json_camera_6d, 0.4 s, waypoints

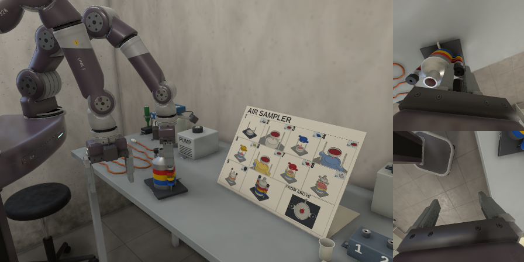R -229 137 805, 4 95 32, 88 -18 44, 92. L -90 94 977, 3 95 31, 8 31 -95, 24. Base. Camera 523, -3 -95 -31
{"right": {"position": [-0.229, 0.137, 0.805], "rotation": [-0.478, -0.260, 0.839, 0.878, -0.181, 0.443], "gripper": 0.092}, "left": {"position": [-0.090, 0.094, 0.977], "rotation": [0.997, -0.053, 0.063, 0.076, 0.311, -0.947], "gripper": 0.024}, "base": [0.000, 0.000, 0.000]}

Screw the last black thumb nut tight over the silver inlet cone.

{"right": {"position": [-0.230, 0.137, 0.806], "rotation": [-0.478, -0.258, 0.840, 0.878, -0.181, 0.444], "gripper": 0.092}, "left": {"position": [-0.089, 0.094, 0.977], "rotation": [0.835, -0.195, 0.515, 0.550, 0.246, -0.798], "gripper": 0.039}, "base": [0.000, 0.000, 0.000]}
